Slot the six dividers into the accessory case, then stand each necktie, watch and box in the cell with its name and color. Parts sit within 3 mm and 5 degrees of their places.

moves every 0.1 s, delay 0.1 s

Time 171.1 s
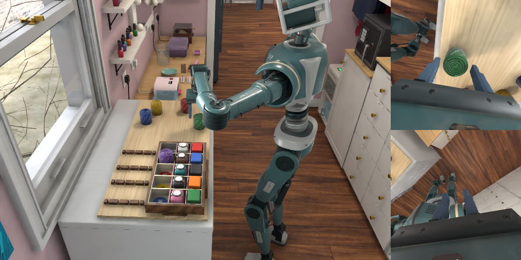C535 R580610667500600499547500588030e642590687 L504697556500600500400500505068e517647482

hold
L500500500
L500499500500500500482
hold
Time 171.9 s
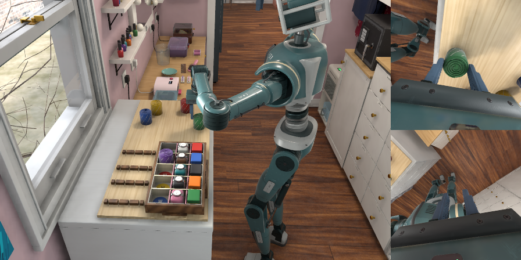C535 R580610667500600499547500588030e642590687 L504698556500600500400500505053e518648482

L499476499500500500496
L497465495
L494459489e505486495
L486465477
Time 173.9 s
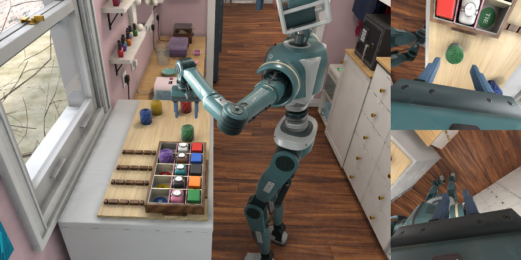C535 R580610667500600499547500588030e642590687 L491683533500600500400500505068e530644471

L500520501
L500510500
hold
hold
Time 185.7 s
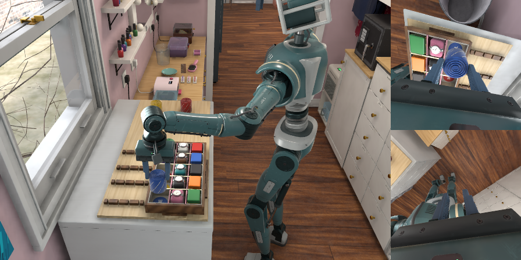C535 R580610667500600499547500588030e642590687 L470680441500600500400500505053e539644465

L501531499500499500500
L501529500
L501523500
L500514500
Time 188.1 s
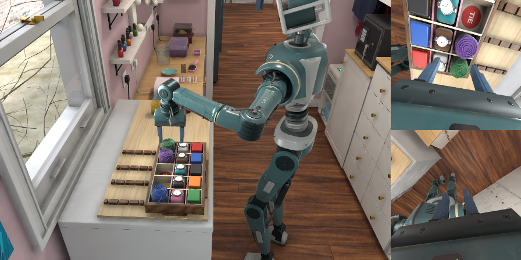C535 R580610667500600500547500588030e642590687 L478687501499600500400499504068e542644463

L506500556
L506500556
L506500556
L506500555e468501525
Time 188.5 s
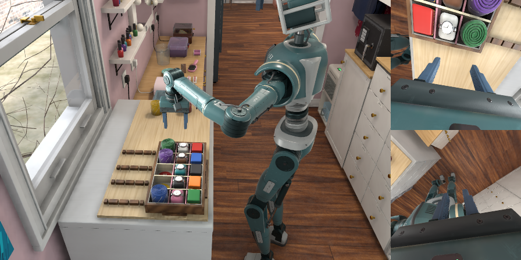C535 R580610666500600500547500588030e642590687 L481687525499600500400499504068e531646470

L506500555500500499500e467499529
L506500556e467500533
L506500556e468501536
L506500555e471500539
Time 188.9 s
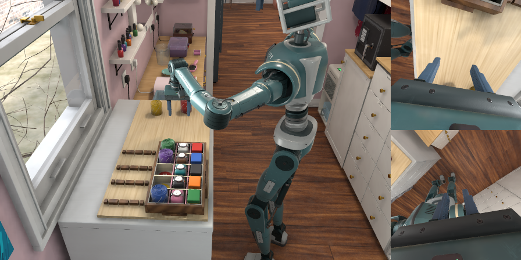C535 R580610667500600500547500588030e642590687 L484687549500600500400500504068e517646483

L506500555
L506500555
L506502555
L506504552
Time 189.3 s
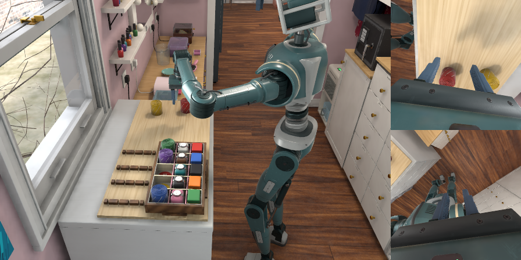C535 R580610666500600500547500588030e642590687 L486687573500600500400500504068e505646501

L505508540
L503510527
L501507513
hold
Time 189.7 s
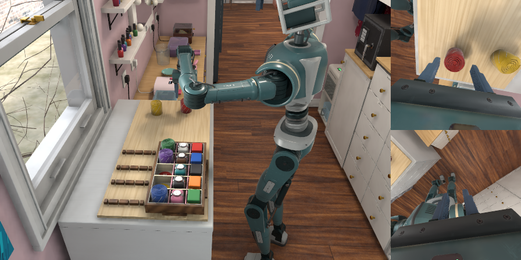C535 R580610667500600500547500588030e642590687 L489690591500600500400500504068e500647517

L500500500
hold
L500501500
L501508500500501500500
L501514499
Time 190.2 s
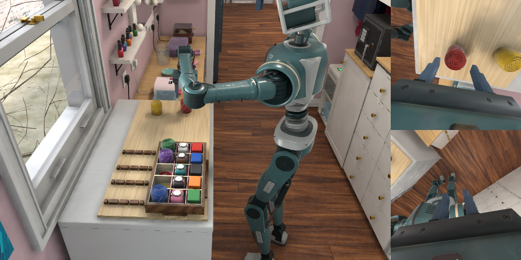C535 R580610667500600499547500588030e642590687 L489690592500600500400500504068e500648518

L501517499
L500515500
L500509501
L500504500
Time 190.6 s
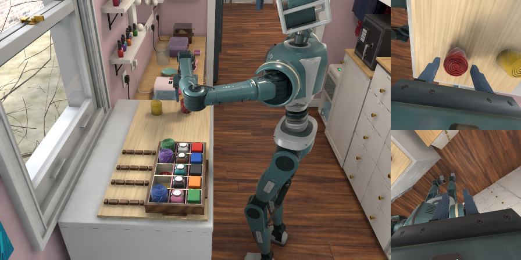C535 R580610666500600499547500588030e642590687 L489697592500600500400500505068e500651517

hold
L500500500
L500499500500500500482
hold
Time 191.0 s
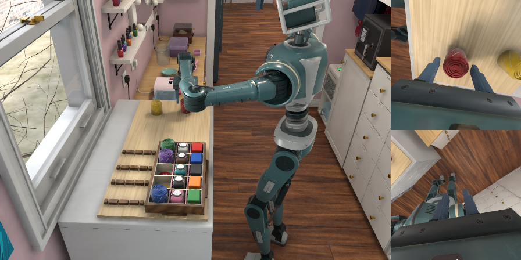C535 R580610667500600499547500588030e642590687 L489698592500600500400500505068e500651517

hold
hold
L500498500
L500487500
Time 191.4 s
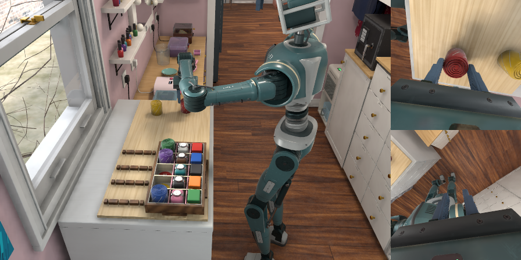C535 R580610667500600499547500588030e642590687 L489698592500600500400500505053e500651517

L500474499501500500496
L499463493
L498459484
L496466470e506484478
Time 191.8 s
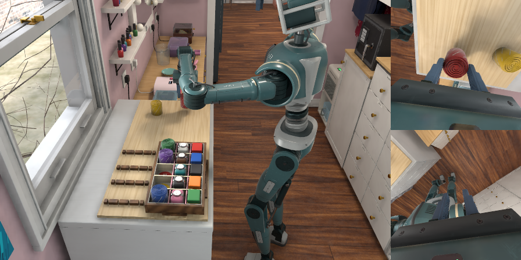C535 R580610667500600499547500588030e642590687 L489688591500600501400500505053e500647517

L494478458e511490465
L493490451e515495460
L493497449
L493500448
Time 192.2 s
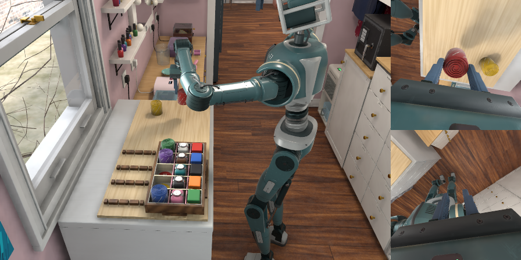C535 R580610667500600499547500588030e642590687 L486677574500600501400500505053e505642503

L493500448
L493500448
L493500449
L493500449
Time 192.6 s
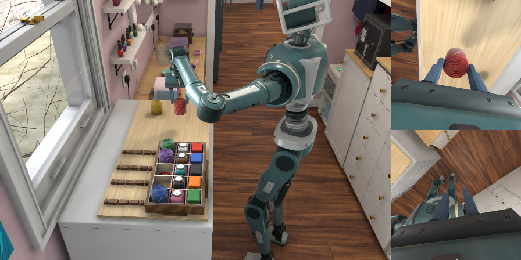C535 R580610666500600499547500588030e642590687 L483677552500600501400500505053e514644486

L492500448
L492500448
L493500449
L493500449
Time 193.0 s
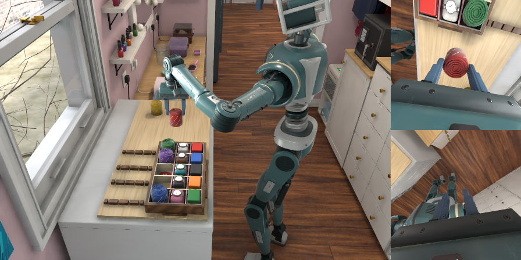C535 R580610667500600499547500588030e642590687 L480677530500600501400500505053e526645474

L493500449
L493500449
L492500449499500501500
L492500448
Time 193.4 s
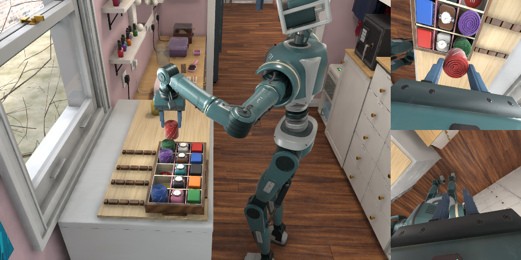C535 R580610666500600499547500588030e642590687 L477678508501600501400501505053e536645466

L493500449
L493501449
L493503452
L495505462
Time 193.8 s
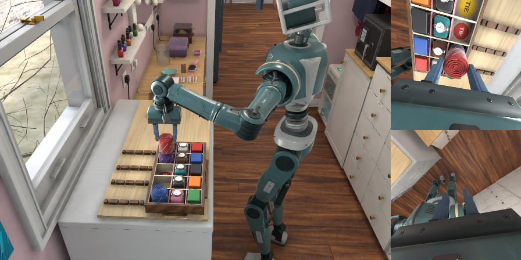C535 R580610667500600499547500588030e642590687 L473678485500600501400500505053e542644463

L496506475
L498505487
hold
hold
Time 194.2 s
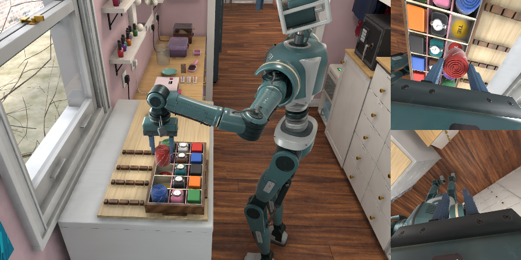C535 R580610666500600499547500588030e642590687 L471680473500600501400500505053e544644462

hold
L501512501
Re501500500 L502526501e506504497
L501532500499500500500
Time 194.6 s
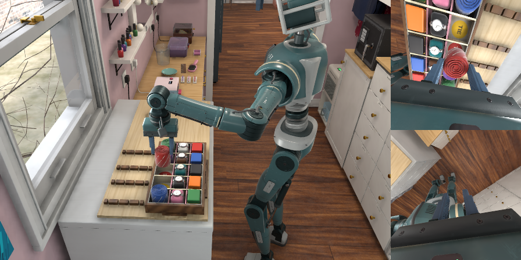C535 R580610667500600499547500588030e642590687 L472682473500600500400500505053e544644462

L500530500
L501523500
L500513500
L500506500
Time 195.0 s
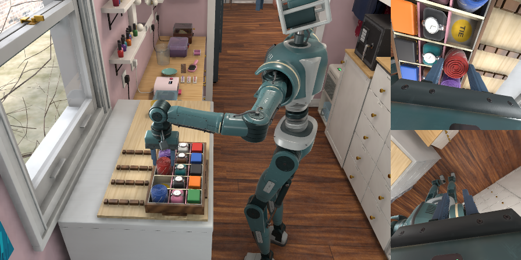C535 R579610666500600499547500588030e642590687 L472695473500600499400500505053e546645461

L500502500500500500510
L500500501500500500504
hold
hold
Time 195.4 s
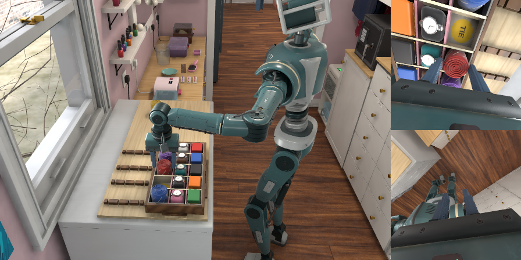C535 R580610667500600499547500588030e642590687 L472696473500600499400500505058e546645461

L500499500
L500496500
L500491500
L499483504
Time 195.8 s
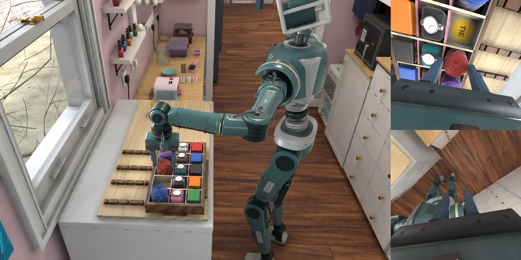C535 R580610667500600499547500588030e642590687 L472695473500600499400500505057e546645461

L498478512
L495483530
L492491546500500500511
L491497554
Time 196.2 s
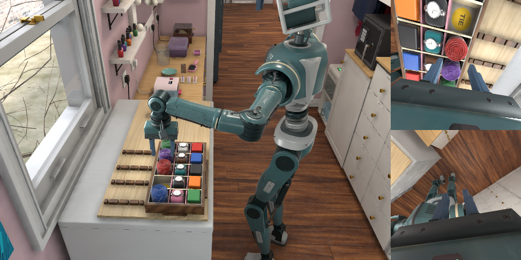C535 R580610666500600500547500588030e642590687 L470687482500600499400500505057e544645462

L491500555
L491500555
L491500555
L491500554
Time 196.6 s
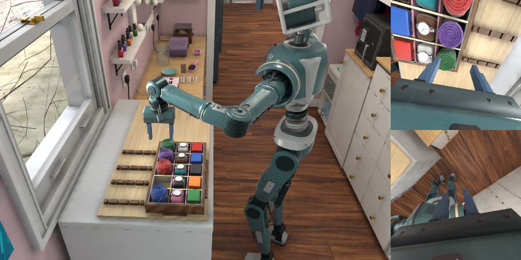C535 R580610666500600500547500588030e642590687 L467687506500600499400500505068e533645468

L491500554
Re500500500 L490500555501500500500e470498527
L490500554
L491500555
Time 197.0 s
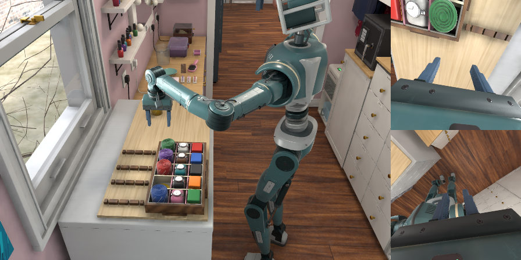C535 R580610667500600500547500588030e642590687 L463687530500600500400500505068e520646479

L491501555
L490500554
L490500555
L491500555
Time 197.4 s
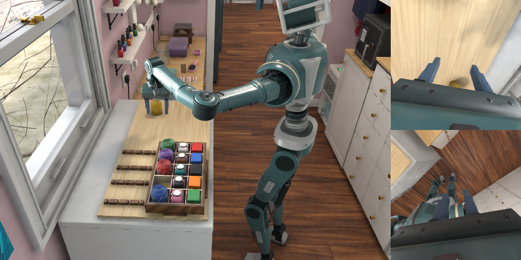C535 R580610666500600500547500588030e642590687 L459687554500600500400500505068e509646495

L491500554
L491501554
L491504552500500500500
L493508540
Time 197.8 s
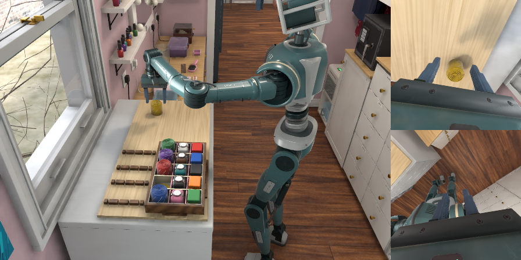C535 R580610666500600500547500588030e642590687 L456687577500600500400500505068e501645515

L495510526
L498507512
hold
L500500500
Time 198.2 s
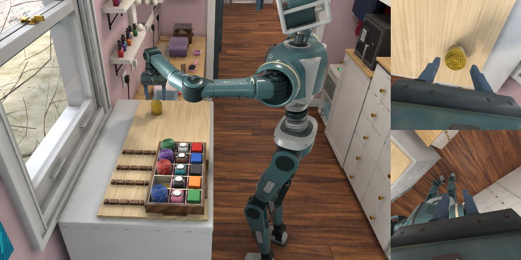C535 R579610667500600500547500588030e642590687 L454691587500600499400500505068e499646527

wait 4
L500500499
hold
hold
hold
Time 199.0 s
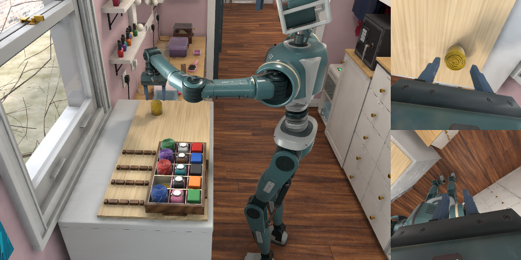C535 R580610667500600499547500588030e642590687 L454691587500600500400500505068e499646527

L501508501
L501515501501500499500
L501517500
L500514500
